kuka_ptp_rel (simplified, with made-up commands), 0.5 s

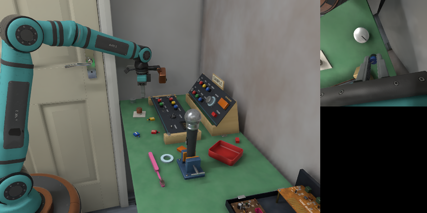R joints -46 13 100 0 68 41, 548 506 39, 0 0 -100, -8 100 0, 16. Camera 730 -729 571, -7 90 -44, 100 7 -1

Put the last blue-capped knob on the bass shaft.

PTP_REL {A1 4.31, A2 -1.91, A3 -1.44, A4 0.09, A5 3.10, A6 -24.74}
GRIP(0.0)
